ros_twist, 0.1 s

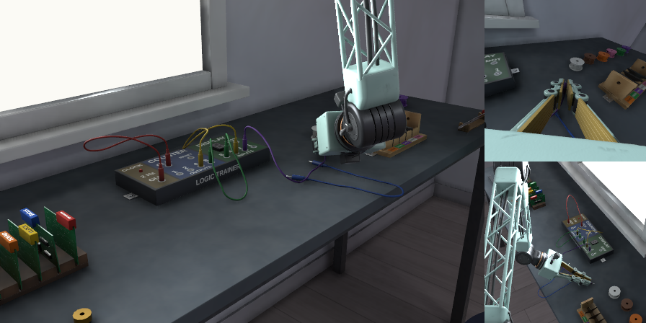R 340 -530 31, -54 -70 -47, -79 62 0, 9. Camera 1311 154 466, -66 -65 -37, -70 71 -1

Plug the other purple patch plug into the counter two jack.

twist: {linear: {x: 0.041, y: -0.016, z: 0.107}, angular: {x: 0.37, y: -0.06, z: -0.26}}
gripper: {position: 0.000}
